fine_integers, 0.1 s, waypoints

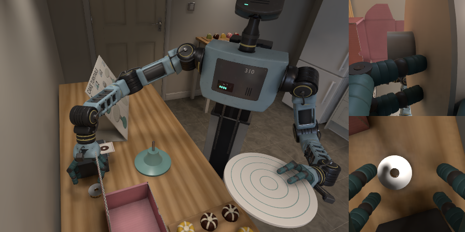R 604 -370 69, 30 18 -94, 50 -87 -1, 62, tips 19 -39 131, 19 39 131, -19 39 131, -19 -39 131. L 465 213 208, 71 -68 16, -12 10 99, 6, tips 19 33 131, 19 11 113, -19 11 113, -19 32 131. Base. Camera 971 58 696, -78 -28 -56, -39 92 8
60387,-37039,6887,-29024,-7680,-5172,6219,1864,-3911,13128,1857,3928,13089,-1857,3913,13131,-1857,-3933,13117,46487,21336,20813,13321,5663,6700,571,1858,3309,13134,1857,1118,11337,-1857,1110,11339,-1857,3185,13116,0,0,0

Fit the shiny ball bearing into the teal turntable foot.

60402,-35900,3848,-29286,-6787,-5587,6254,1864,-3933,13129,1857,3982,13089,-1857,3950,13131,-1857,-3970,13118,46384,21285,20978,13308,5708,6672,0,1858,3207,13137,1857,1920,10506,-1857,1914,10510,-1857,2779,12966,-19,21,-1
